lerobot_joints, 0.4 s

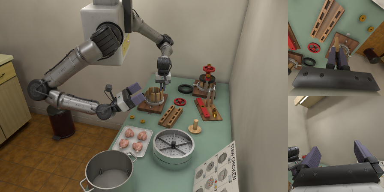R joints -59 10 25 139 -8 44 35, 199 -323 1256, 82 28 49, 28 -96 9, 94. L joints 50 32 -92 126 48 -91 7, 298 81 1042, 1 0 -100, -100 -5 -1, 8. Torso joints 666. Base. Camera 308 -1129 1757, -9 84 -54, 99 11 0
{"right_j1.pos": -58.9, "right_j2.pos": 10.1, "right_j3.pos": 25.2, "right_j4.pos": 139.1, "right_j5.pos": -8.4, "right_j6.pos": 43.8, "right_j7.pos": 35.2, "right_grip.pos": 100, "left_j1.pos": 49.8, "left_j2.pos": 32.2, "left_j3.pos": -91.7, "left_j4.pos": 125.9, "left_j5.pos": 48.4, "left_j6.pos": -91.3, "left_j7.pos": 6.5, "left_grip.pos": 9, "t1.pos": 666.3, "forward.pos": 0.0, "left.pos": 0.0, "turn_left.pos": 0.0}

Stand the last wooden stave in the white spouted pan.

{"right_j1.pos": -58.9, "right_j2.pos": 10.1, "right_j3.pos": 25.1, "right_j4.pos": 139.1, "right_j5.pos": -8.4, "right_j6.pos": 43.8, "right_j7.pos": 35.2, "right_grip.pos": 100, "left_j1.pos": 42.7, "left_j2.pos": 43.5, "left_j3.pos": -90.5, "left_j4.pos": 137.1, "left_j5.pos": 42.3, "left_j6.pos": -92.6, "left_j7.pos": 23.0, "left_grip.pos": 0, "t1.pos": 666.3, "forward.pos": -0.1, "left.pos": 0.0, "turn_left.pos": 0.0}
